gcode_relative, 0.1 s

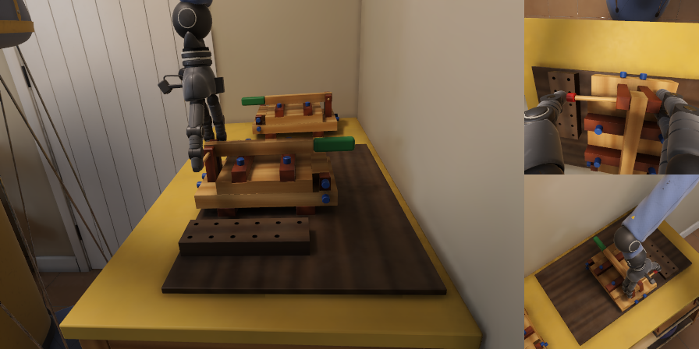R 590 -246 144, -3 -11 -99, 25 96 -12, 150, tips 0 -87 177, 15 86 179, -15 85 179. Base. Camera 605 -980 394, 12 91 -40, 98 -17 -8

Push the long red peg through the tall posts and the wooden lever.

G91 G1 X0.3 Y0.6 Z-0.9 A0.6 B-0.2 C-0.2 S135.0
